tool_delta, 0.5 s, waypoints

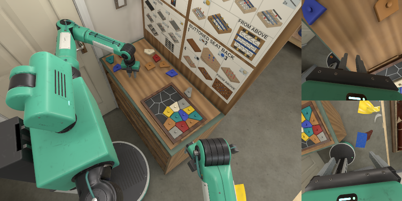R 154 667 112, 0 100 0, 44 0 -90, 110. L -141 871 714, 1 100 0, 98 -1 -18, 27. Base. Camera 965, -2 86 51, 100 2 0

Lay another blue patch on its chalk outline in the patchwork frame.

R500500500 L599365513501500503500 B500500500
